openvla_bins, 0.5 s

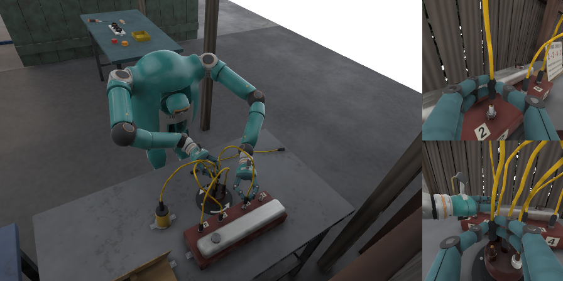R 27 136 1127, 70 58 -41, -69 41 -60, 9, tips 0 -14 145, 12 11 146, -12 12 146. L 142 227 1050, -8 76 -64, -100 -7 4, 8, tips 0 12 143, 12 -13 146, -12 -13 146. Base. Camera 1006, 6 -74 -67

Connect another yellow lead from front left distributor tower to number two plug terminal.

128 128 128 128 128 128 0 128 128 128 128 128 128 128 128 128 128 127 127 128 128 128 0 128 128 128 128 128 128 128 128 128 128 128 128
